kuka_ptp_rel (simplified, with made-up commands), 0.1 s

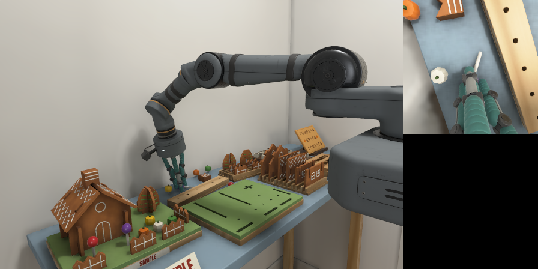R joints 2 -12 78 46 -36 67 64, 725 10 19, 5 -25 -97, -89 -46 7, 21. Torso joints 854. Base. Camera -9 572 381, 72 -66 -19, -68 -73 -4

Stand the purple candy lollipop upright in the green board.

PTP_REL {A1 1.96, A2 -2.13, A3 -4.06, A4 5.89, A5 1.26, A6 -3.03, A7 1.32}
GRIP(14.7)
